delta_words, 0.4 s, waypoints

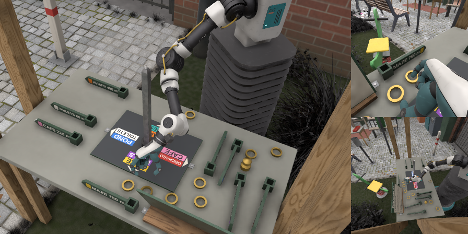R -66 1125 733, 4 83 -56, -100 0 -7, 38, tips 15 11 114, 15 83 115, 6 44 74, -10 41 66, -21 39 59. Base. Camera 1187, 3 73 68, 100 -4 0

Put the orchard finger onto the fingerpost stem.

R right 3 down 66 near 41 tipaway 0 open 1t500500500i500500500m500500500r500500500l499500499 B500500500
